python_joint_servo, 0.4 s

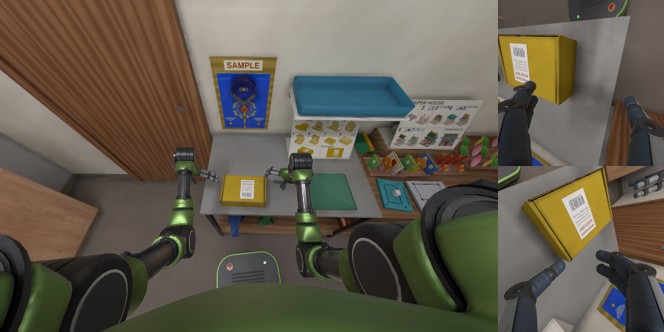R joints 4 -1 110 2 -108 -62, 503 -167 962, 36 56 -74, 39 63 67, 45, tips 0 -32 145, 12 30 146, -12 30 147. L joints 0 14 87 -14 -98 -101, 547 190 913, -6 -43 -90, 13 89 -43, 126, tips 0 75 146, 12 -73 147, -12 -73 147. Torso joints 733. Base. Head -6 57. Camera 101 -6 1725, 54 -5 -84, -10 -99 0
right.servo_j([0.075, -0.009, 1.912, 0.030, -1.882, -1.076])
right.gripper.move(0.045)
right.move_thumb(0.000, -0.032, 0.145)
right.move_index(0.012, 0.030, 0.146)
right.move_middle(-0.012, 0.030, 0.147)
left.servo_j([0.004, 0.242, 1.512, -0.249, -1.710, -1.760])
left.gripper.move(0.126)
left.move_thumb(0.000, 0.075, 0.146)
left.move_index(0.012, -0.073, 0.147)
left.move_middle(-0.012, -0.073, 0.147)
torso.move(0.733)
base.move(0.000, 0.000, 0.000)
head.move(-0.100, 1.000)

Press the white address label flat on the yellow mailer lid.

right.servo_j([0.078, -0.015, 1.919, 0.031, -1.883, -1.075])
right.move_thumb(0.000, -0.032, 0.146)
left.servo_j([0.009, 0.240, 1.519, -0.245, -1.712, -1.766])
left.move_index(0.012, -0.074, 0.146)
left.move_middle(-0.012, -0.074, 0.147)
head.move(-0.098, 1.000)
